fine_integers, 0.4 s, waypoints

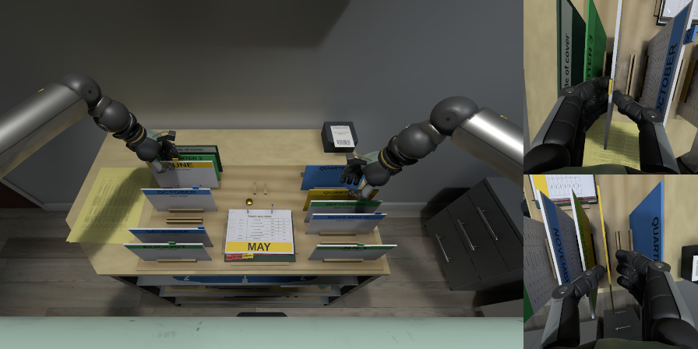R 517 -266 177, 11 29 -95, 99 -4 11, 16, tips 0 -18 145, 23 16 147, 0 16 147, -23 16 146. L 605 291 167, 11 -29 -95, -99 -3 -10, 0, tips 0 9 144, 23 -6 146, 0 -6 146, -23 -6 146. Base. Head 0 55. Camera 129 0 793, 57 0 -82, 0 -100 0
51684,-26583,17691,-21289,-20845,-4345,1638,0,-1795,14490,2303,1600,14669,0,1614,14678,-2303,1607,14643,60474,29083,16719,21250,-20840,4296,0,0,889,14388,2303,-632,14577,0,-590,14625,-2303,-577,14642,0,0,0,7,9594

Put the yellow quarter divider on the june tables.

51646,-26602,17701,-21290,-20843,-4348,1616,0,-1823,14501,2303,1559,14665,0,1574,14675,-2303,1660,14663,59515,24694,20667,19795,-20922,7077,0,0,-2008,12490,2303,856,13818,0,1177,13748,-2303,1197,13766,-7,-10,-2,8,9594
